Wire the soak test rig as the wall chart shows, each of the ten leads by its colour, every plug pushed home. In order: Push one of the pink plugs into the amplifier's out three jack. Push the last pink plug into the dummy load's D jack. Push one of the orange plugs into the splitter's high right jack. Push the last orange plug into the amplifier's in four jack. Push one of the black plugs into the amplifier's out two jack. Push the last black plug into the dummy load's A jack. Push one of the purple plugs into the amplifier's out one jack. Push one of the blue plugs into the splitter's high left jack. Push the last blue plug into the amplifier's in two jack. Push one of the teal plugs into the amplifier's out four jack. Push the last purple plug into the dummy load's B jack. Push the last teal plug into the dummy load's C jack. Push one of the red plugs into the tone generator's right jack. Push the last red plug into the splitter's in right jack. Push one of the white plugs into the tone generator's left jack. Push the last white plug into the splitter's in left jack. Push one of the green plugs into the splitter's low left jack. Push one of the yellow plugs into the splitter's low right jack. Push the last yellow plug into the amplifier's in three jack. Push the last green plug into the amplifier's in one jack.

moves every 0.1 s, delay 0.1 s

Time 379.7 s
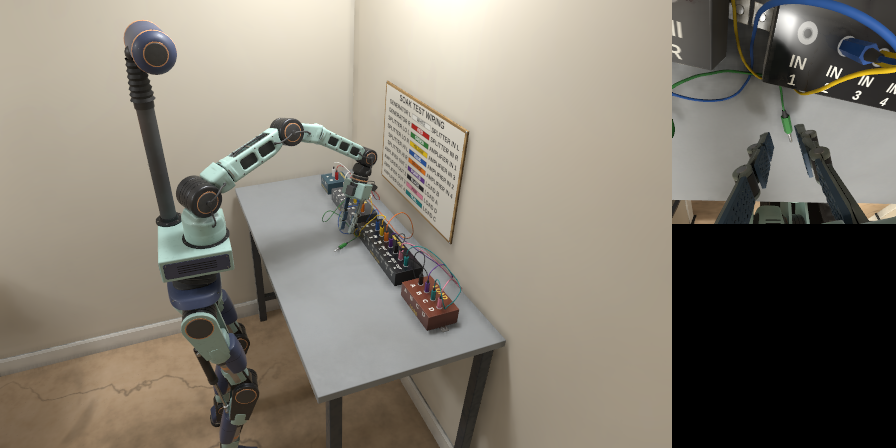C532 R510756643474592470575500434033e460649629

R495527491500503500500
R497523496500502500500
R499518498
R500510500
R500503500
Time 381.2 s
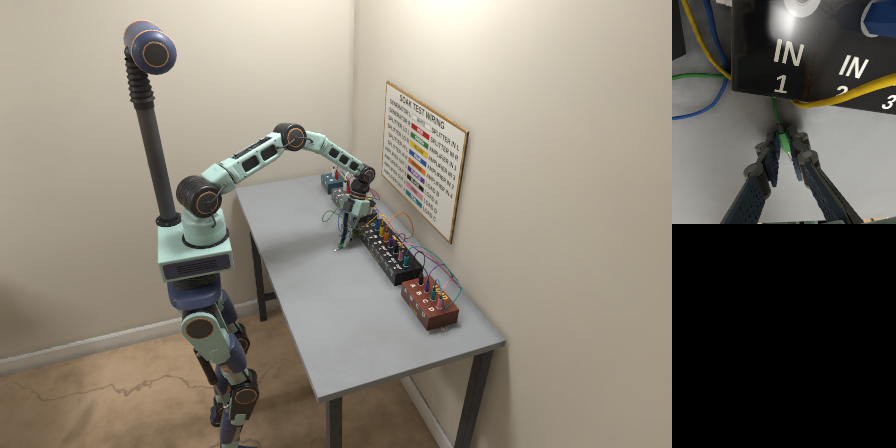C532 R509768640473592472572500431014e461653629

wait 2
R494488499
R488476498501500499500
R487471497505501494500
R489474497508503489500
R490474497510505485500e466444489
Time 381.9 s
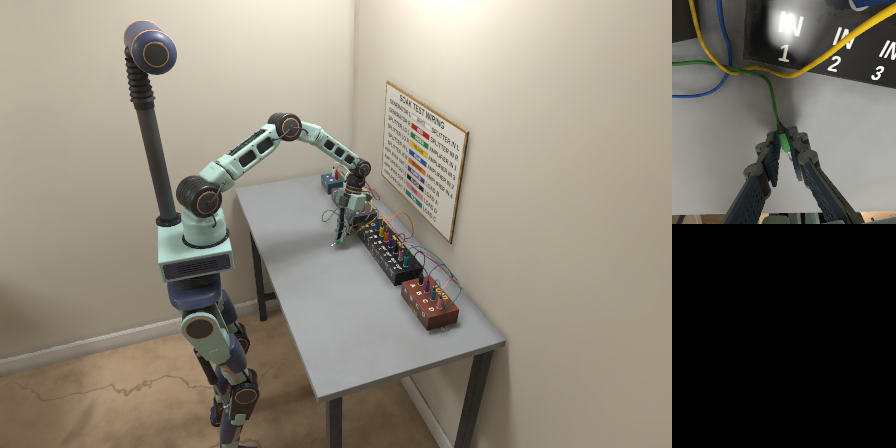C532 R504759639479595477571499430014e453634626

R491474498511505483500
R492474500511505482500
R495474501512505482500
R499475504512505483500
R504477506511505483500
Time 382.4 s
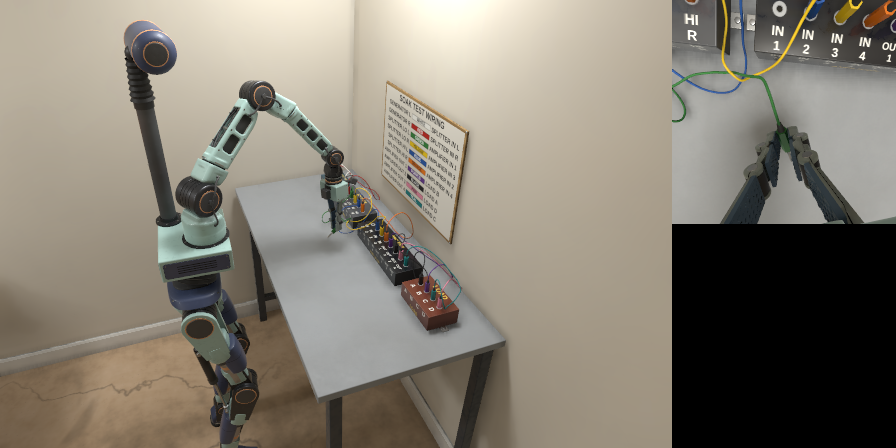C532 R500744639511599499563492422014e434610616

R509481509511505483500
R513484510512505483500
R516487511512505482500
R519491511512505482500
R521495512512505482500
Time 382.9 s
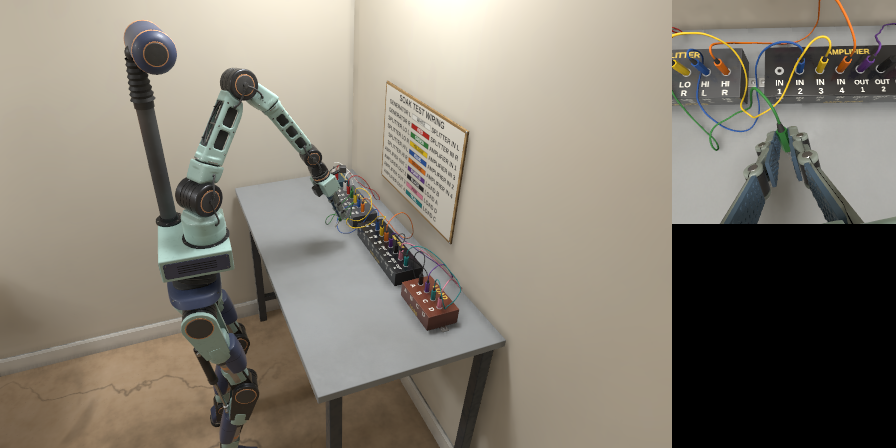C532 R506736643541590516553490416014e427603611

R523498512512505482500
R523501512512505482500
R523503512512505481500
R524505512513504481500
R524507512512504482500
